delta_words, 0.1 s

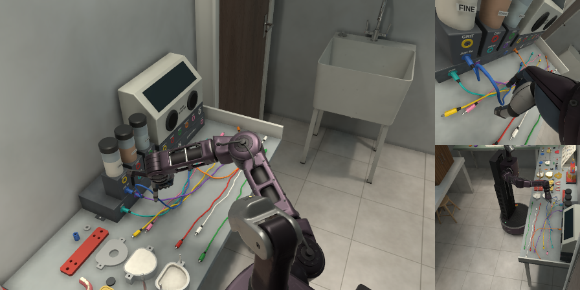R -193 867 843, -12 98 -13, 10 14 98, 32, tips 12 9 105, 13 70 105, 5 37 63, -8 34 56, -18 33 50. Base. Camera 1012, 0 62 79, 100 0 0

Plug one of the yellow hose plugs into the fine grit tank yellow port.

R left 1 up 1 away 1 tipaway 0 close 10t501511500i500488500m500500500l501500500 B500500500
